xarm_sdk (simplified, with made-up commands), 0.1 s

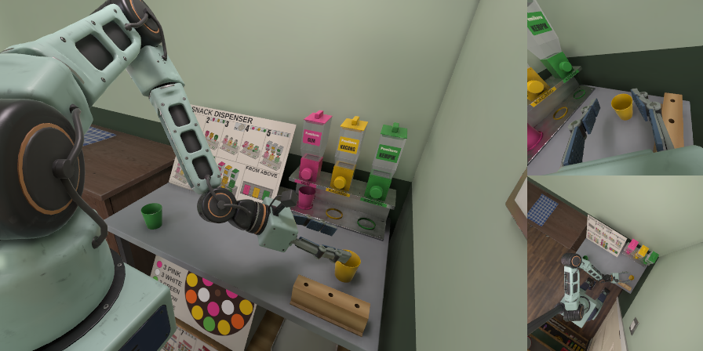R 446 -231 103, 52 -76 -39, -83 -56 -1, 72. Base. Camera -32 -270 506, 80 37 -48, 45 -89 5
arm.set_servo_cartesian([446.2, -231.0, 103.1, -177.9, -66.9, -57.9])
arm.set_gripper_position(441)
base.move(0.0, 0.0, 0.0)

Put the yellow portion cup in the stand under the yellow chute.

arm.set_servo_cartesian([444.4, -239.3, 92.1, -180.4, -66.4, -59.6])
